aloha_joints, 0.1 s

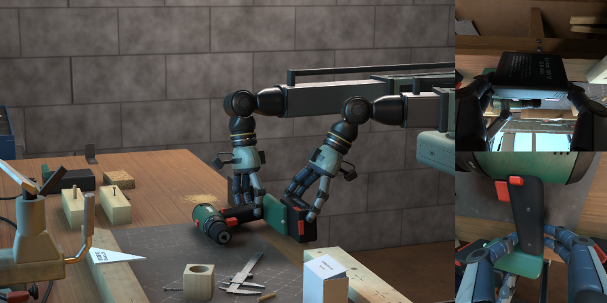R joints -3 90 249 13 -92 87, 706 -77 43, -5 22 -97, 10 -97 -23, 35, tips 0 -26 145, 12 26 146, -12 26 146. L joints -19 89 54 -11 -60 -70, 625 16 68, 51 -1 -86, 2 100 0, 106, tips 0 62 146, 12 -62 147, -12 -62 147. Torso joints 677. Camera 1273 1494 542, -30 -93 -21, -95 31 0
[-0.327, 1.553, 0.054, -0.183, -1.041, -1.216, 0.84, 0.000, 0.062, 0.146, 0.012, -0.062, 0.147, -0.012, -0.062, 0.147, -0.058, 1.564, 0.249, 0.228, -1.603, 1.521, 0.28, 0.000, -0.026, 0.145, 0.012, 0.026, 0.146, -0.012, 0.026, 0.146, 0.677]

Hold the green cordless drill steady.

[-0.361, 1.553, 0.059, -0.201, -1.045, -1.177, 0.72, 0.000, 0.031, 0.147, 0.012, -0.034, 0.148, -0.012, -0.035, 0.148, -0.056, 1.565, 0.248, 0.234, -1.604, 1.518, 0.16, 0.000, 0.001, 0.134, 0.012, 0.004, 0.140, -0.012, 0.006, 0.139, 0.677]
